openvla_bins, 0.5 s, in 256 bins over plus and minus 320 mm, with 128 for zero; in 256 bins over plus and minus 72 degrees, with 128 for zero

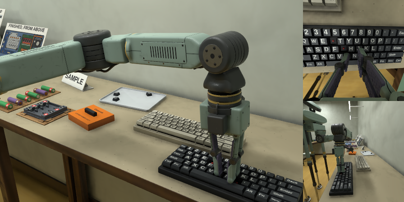R 155 140 658, 10 94 34, 82 12 -56, 21. Base. Camera 436, -1 -92 -39

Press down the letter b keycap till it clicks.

124 110 128 128 130 123 45 128 128 128
